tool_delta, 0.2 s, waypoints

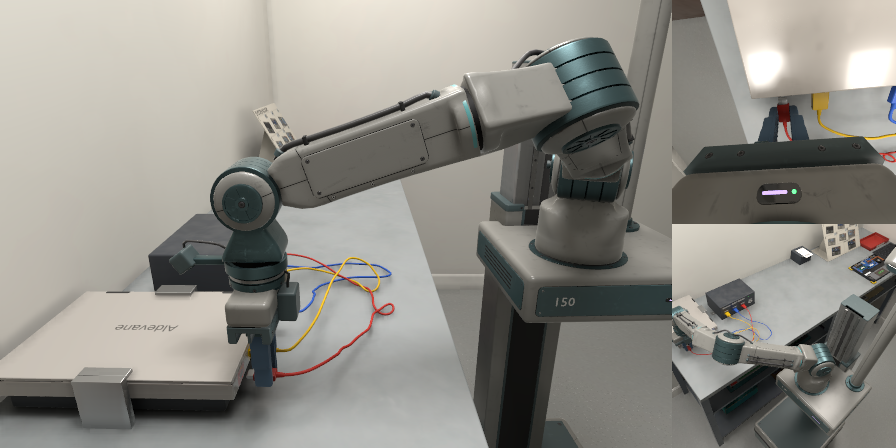R -96 345 458, 0 100 0, 7 0 100, 16. Base. Camera 398, -1 33 95, 100 3 0

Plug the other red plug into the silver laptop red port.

R505500499500500499491 B500500500
